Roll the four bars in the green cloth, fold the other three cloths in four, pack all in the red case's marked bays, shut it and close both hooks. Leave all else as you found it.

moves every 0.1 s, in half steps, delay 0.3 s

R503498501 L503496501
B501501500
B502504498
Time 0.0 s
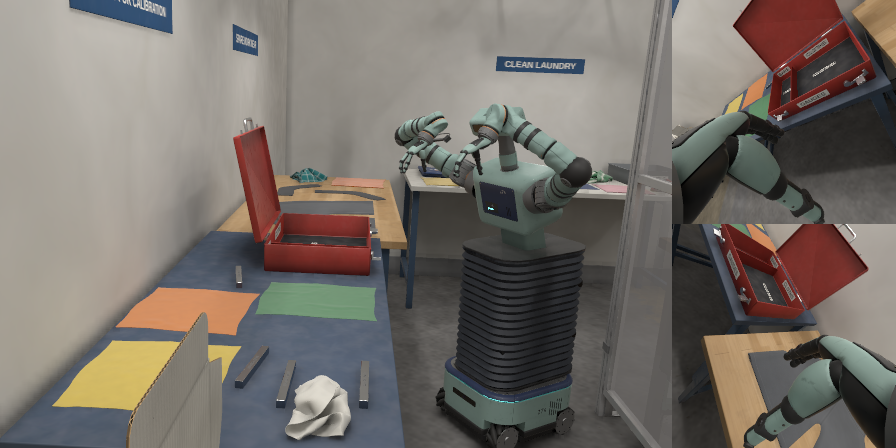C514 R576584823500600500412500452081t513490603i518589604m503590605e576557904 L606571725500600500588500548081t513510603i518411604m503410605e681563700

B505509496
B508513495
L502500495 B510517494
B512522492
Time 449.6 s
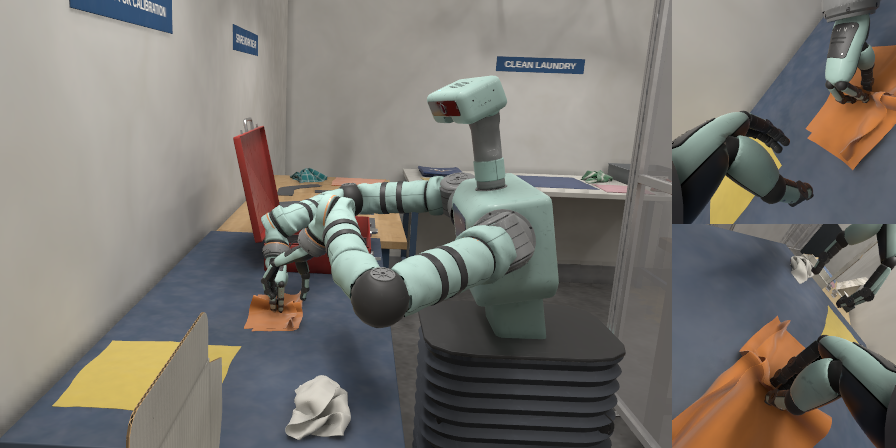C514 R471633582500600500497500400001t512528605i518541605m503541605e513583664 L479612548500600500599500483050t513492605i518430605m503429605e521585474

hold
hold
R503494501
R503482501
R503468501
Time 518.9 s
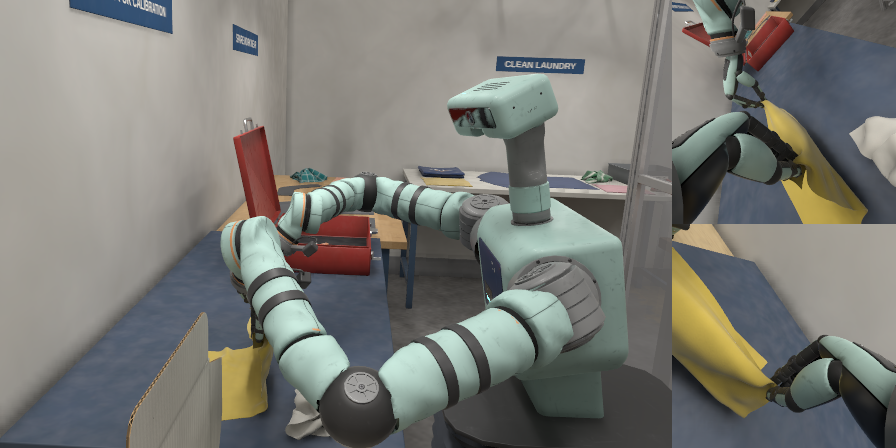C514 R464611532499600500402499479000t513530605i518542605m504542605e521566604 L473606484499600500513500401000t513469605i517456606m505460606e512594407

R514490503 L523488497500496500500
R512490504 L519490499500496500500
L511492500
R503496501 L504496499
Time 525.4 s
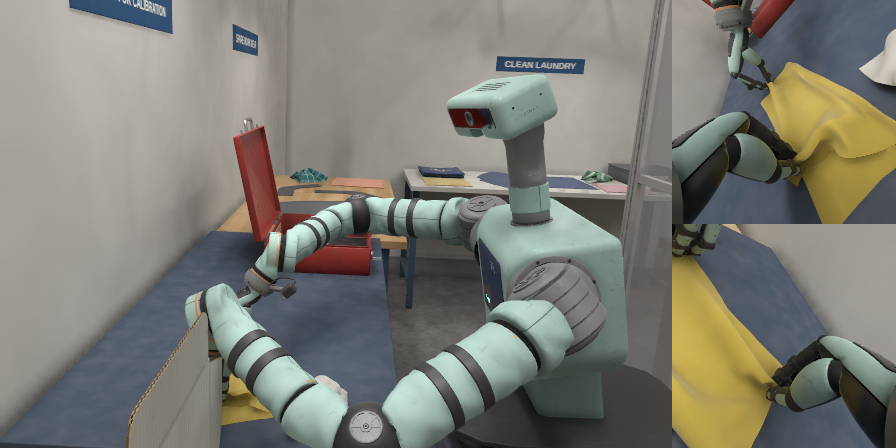C514 R454631527501600500404500472000t513531604i518542605m504542605e517579597 L458631478500600500523500403000t513467605i517454606m505459607e515608411

R499504498 L512504491
R499502498 L510504492502500499500
L507502495
hold
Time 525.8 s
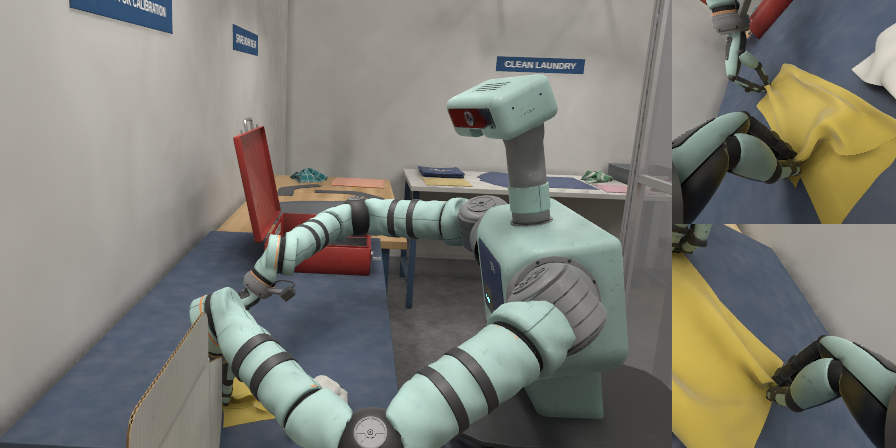C514 R454632526500600500404500472000t513531604i518542606m504542605e516580596 L460632477500600500523500403000t513467605i517454606m505458607e517609409

hold
R499498503499500503500 L502502495
R496498501t500509497i499495498m500499499 L503502492t501490497i500509497m499505497
R496498501t500501499i499503499m500505500 L503500490t500499498i500501498m499496498
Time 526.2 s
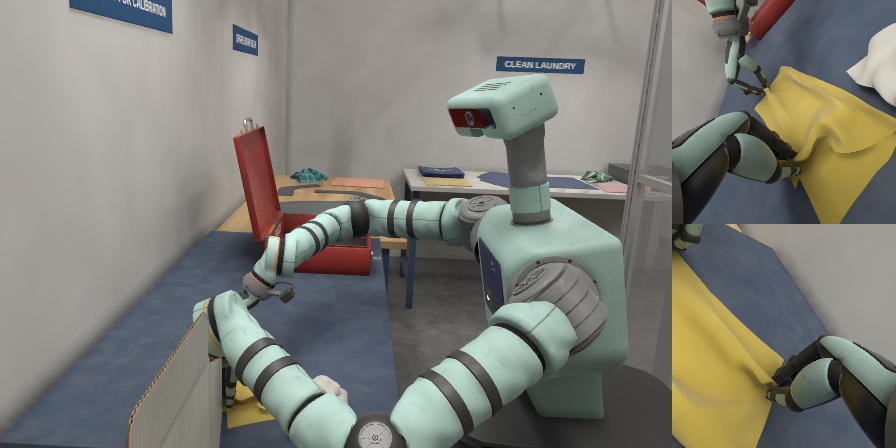C514 R454633526500600500404500472000t513531604i518542606m504542605e516580596 L461632476500600501523501403000t513467605i517454606m505459607e518609408

R496498501t499500500i499504500m500506501 L502500488t500499499i500502498m499497498
R496498501t499493501i500511500m500511501 L503500490t500506500i499496499m500492499
R497498499t499497500i500506500m500505500 L504500494t500503500i500499499m500496499
R499496498t500493500i500508500m500507500 L504498494t500508500i500493499m500492500
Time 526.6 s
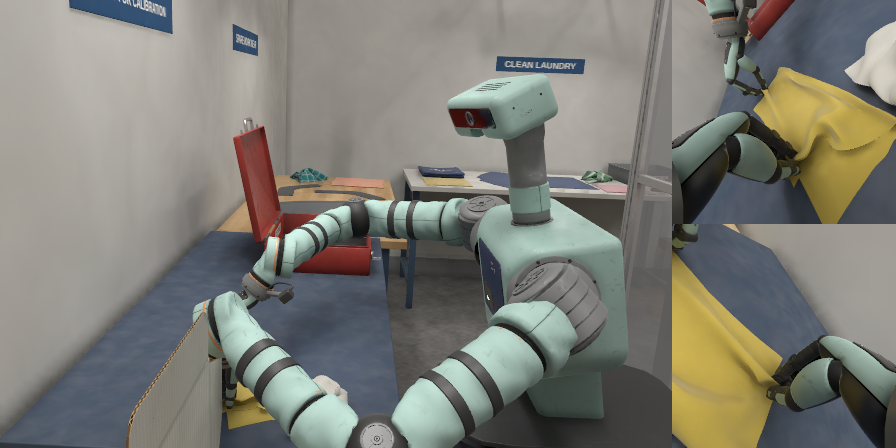C514 R453633526499600500404499472000t514532604i518545605m504544605e516581595 L461633475500600501523501403000t512467605i518453606m503456606e518609407

R499496498t500498500i500501500m500501500 L504496494t500502500i500498500m500498500
R497496499t500493500i500506500m500506500 L504496494t500506500i500493500m500493500
Rt500498500i500502500m500502500 L504498494t500502500i500497501m500497500
R498498501t500493500i500507500m500508500 L503498492t500508500i500492500m500492500
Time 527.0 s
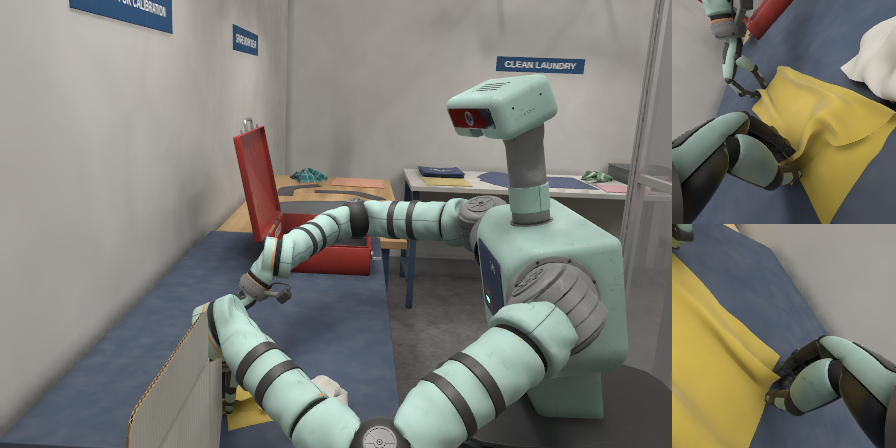C514 R452633526499600500404499472014t513526604i518553605m504552605e516581595 L462633474500600501523501403011t512473604i518449605m503449605e519610406

R497498499t500498500i500502500m500502500 L503496492t500502500i500498500m500498500
Rt500493500i500506500m500507500 L504496494t500507500i500494500m500494500
R499496498t500498500i500501500m500501500 L505498496t500502500i500498500m500499500
R497496499t500493500i500506500m500506500 L504498494t501507500i500493500m500493500
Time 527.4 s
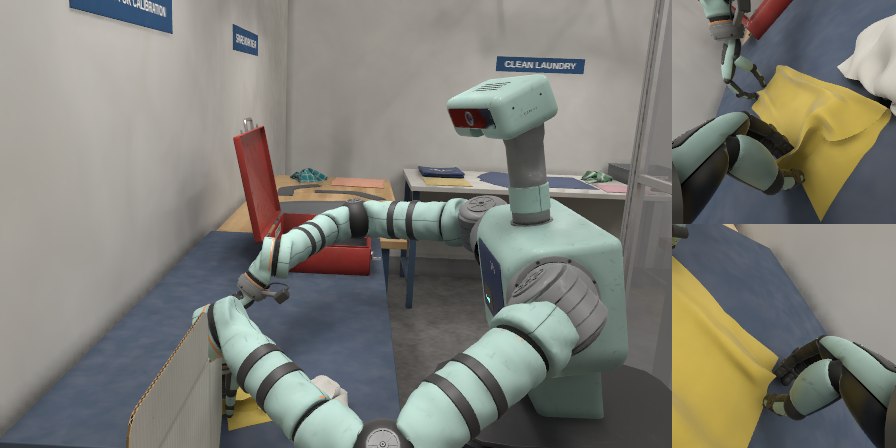C514 R451633526499600500404499472024t512521604i518558605m504558605e515581594 L462633472500600501523501403023t512478605i518443605m503443605e520610405

Rt500493500i500507500m500507500 L502496495t501510500i500490500m500490500
R500498500 L503496497
Lt500506500
hold
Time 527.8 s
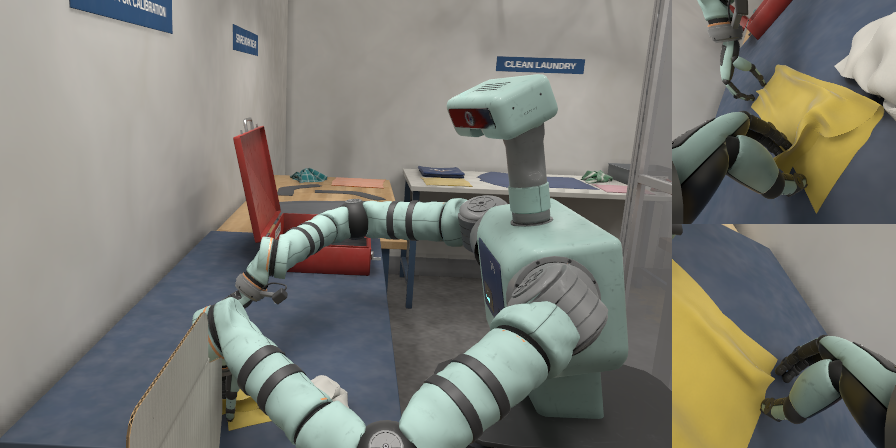C514 R450633525499600500404499472034t512516604i518562606m504563605e515581594 L462633471500600501523501403033t513483605i518438605m503438605e520610404

R503496501
hold
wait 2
L501498502
hold
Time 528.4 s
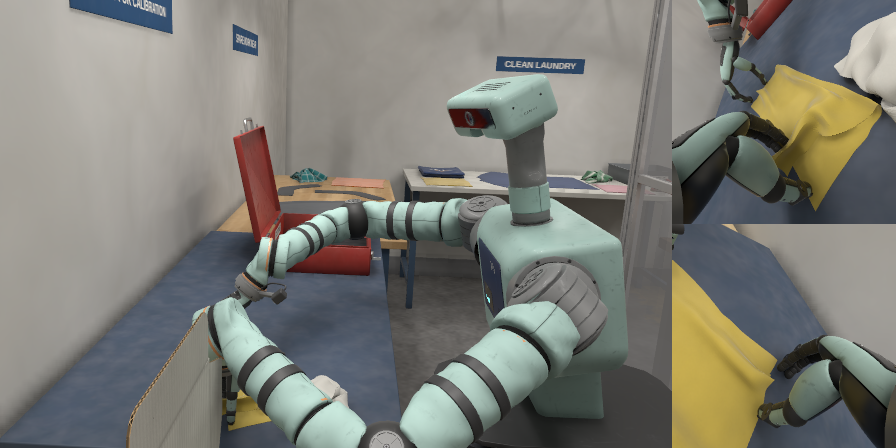C514 R450633525499600500404499472044t512512604i518567605m504568605e515581594 L462633470500600501523501403048t513491605i518430605m503430605e520609404

hold
L503496501
hold
R503494501 L503492501
R503486501 L503486501
R503480501t500499500i500501500m500501500 L503480501498500501500
R502476499501500497500 L502476499
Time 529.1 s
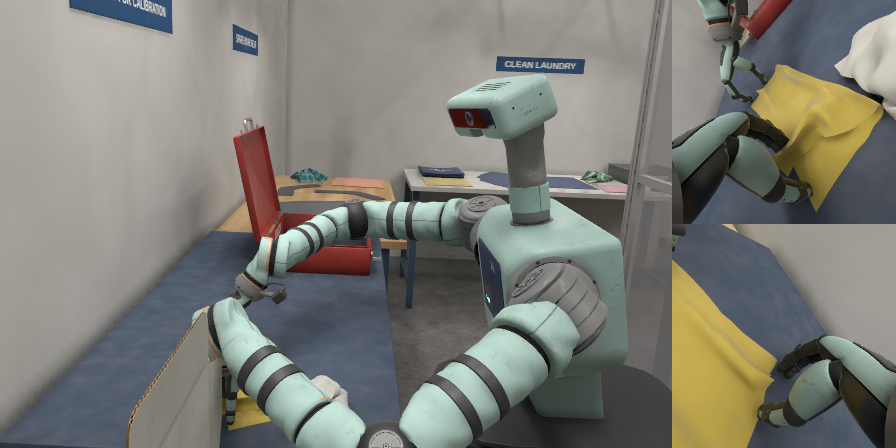C514 R450633525499600500404499472044t512512604i518567605m504568605e515581594 L462633471500600501523501403048t513491605i518430605m503430605e520609404

R502474499 L502474499
R502474499 L503474501
R504474500500498500500 L503474501
R506476500500494500500 L502476499
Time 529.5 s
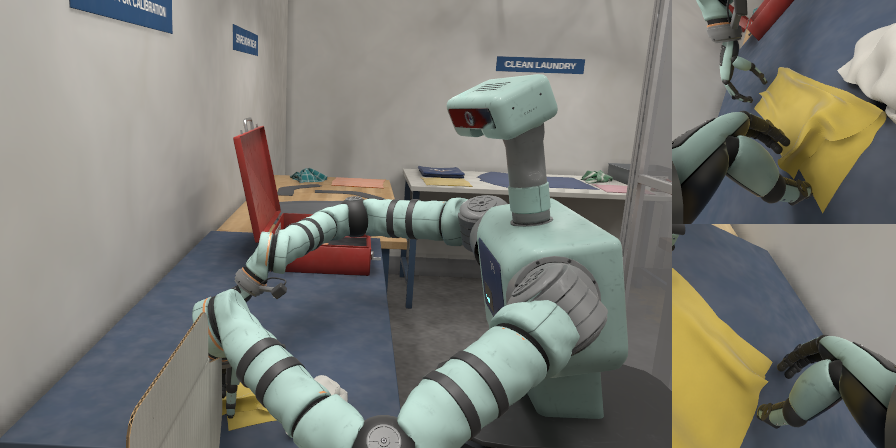C514 R450630525500600500404500472045t512511604i518568605m504568605e515579594 L462630471500600500523500403048t513491605i518430605m503430605e519607403

R509476501500490500500 L500476500
R513476501500484500500 L500476500
R518476501500478500500 L499476498
R522476502500472500500 L497476499
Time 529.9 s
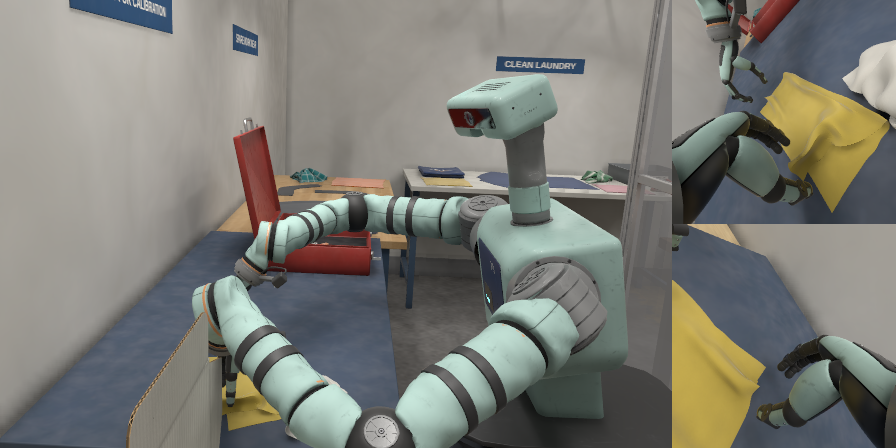C514 R450626525500600500404500471045t512511604i518568605m504569605e515577594 L462625470500600500523500403048t513491605i518430605m503430605e518604403

R524474501500470500500 L497476499
R526474500500466500500 L497474499
R526478500500464500500 L497476497i500501500m500501500
R526478500499464498500 L495476498
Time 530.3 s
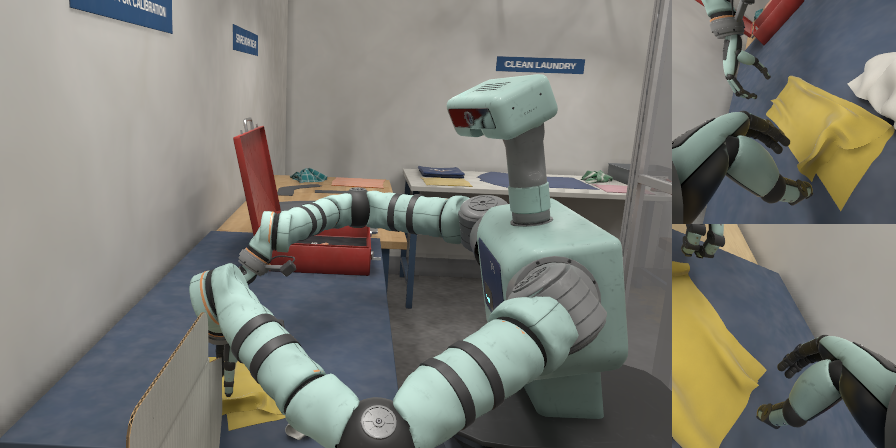C514 R453621525500600500409500458045t512511604i518568605m504569605e517575597 L462621470500600500523500403048t513491605i518430605m503430605e517601403

R528478500499464498500 L495478498
R528478500498464501500 L497480497
R526480500500466500500 L497480497t500499500
R524482501499470498500 L497480497
